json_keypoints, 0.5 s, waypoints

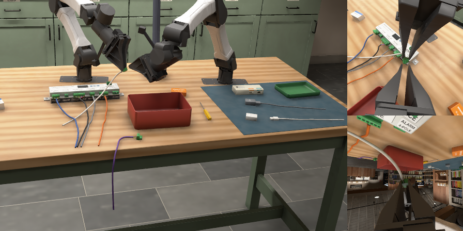R 270 -149 132, 62 60 -51, -76 62 -19, 14. L 296 -113 152, -40 -66 -63, -77 62 -16, 13. Camera 1971 -198 762, -89 13 -43, 12 99 6
{"right": {"points": [195.6, -221.1, 192.4, 282.4, -159.0, 135.1, 256.7, -138.1, 128.6]}, "left": {"points": [344.7, -33.5, 228.1, 283.4, -102.4, 149.5, 308.8, -123.1, 154.8]}}

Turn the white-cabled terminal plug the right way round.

{"right": {"points": [195.5, -220.9, 192.7, 278.6, -155.9, 134.2, 260.5, -141.2, 129.6]}, "left": {"points": [336.9, -47.5, 217.7, 274.7, -117.3, 140.7, 300.2, -137.9, 145.9]}}
